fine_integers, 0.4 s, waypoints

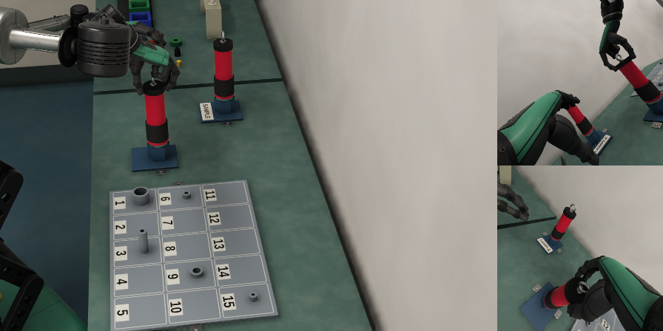R 454 -219 203, -1 0 -100, 96 -29 -1, 49, tips 14 12 125, 25 76 126, 5 76 125, -10 43 55, -22 42 51. L 571 -13 156, 27 -66 -70, -26 65 -71, 96, tips 15 12 123, 21 -106 124, 4 -106 125, -12 -107 122, -28 -104 102. Base. Camera -525 -1660 1184, 54 61 -58, 75 -67 0
45421,-21918,20275,-25206,-18702,76,4913,1426,1151,12467,2490,7554,12572,544,7573,12541,-986,4340,5532,-2187,4168,5081,57051,-1311,15635,-5245,27200,-11389,9600,1513,1202,12308,2107,-10569,12422,402,-10624,12529,-1249,-10689,12154,-2809,-10440,10220,0,0,0

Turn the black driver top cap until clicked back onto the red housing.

45417,-21951,20235,-25203,-18691,91,6463,1521,729,12471,2412,8639,12585,644,8608,12544,-973,4082,6067,-2096,3942,5599,57049,-1331,15629,-5244,27201,-11387,9600,1513,1202,12308,2107,-10569,12422,402,-10623,12529,-1249,-10689,12155,-2810,-10440,10220,-1,-9,-4
